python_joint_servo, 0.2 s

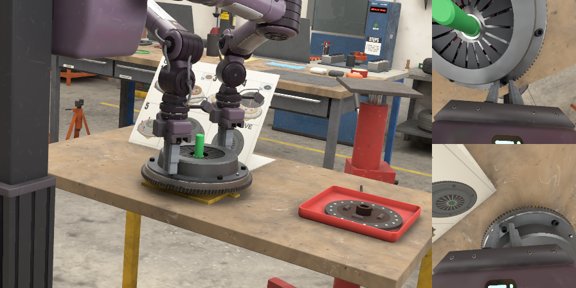R joints 76 19 -100 68 -72 -8 -9, 530 -100 874, 0 0 -100, -52 -85 0, 20. L joints 83 -11 -117 94 -65 -9 -17, 290 -99 874, 0 0 -100, -52 -85 0, 20. Torso joints 825. Base. Camera -868 -918 1296, 83 50 -24, 53 -84 9
right.servo_j([1.322, 0.330, -1.738, 1.193, -1.256, -0.135, -0.161])
right.gripper.move(0.020)
left.servo_j([1.448, -0.192, -2.039, 1.633, -1.135, -0.150, -0.297])
left.gripper.move(0.020)
torso.move(0.825)
base.move(0.000, 0.000, 0.000)

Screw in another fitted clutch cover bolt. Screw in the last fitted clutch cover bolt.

right.servo_j([1.376, 0.316, -1.830, 1.207, -1.208, -0.069, -0.559])
left.servo_j([1.375, -0.165, -1.973, 1.612, -1.209, -0.209, 0.103])
torso.move(0.823)
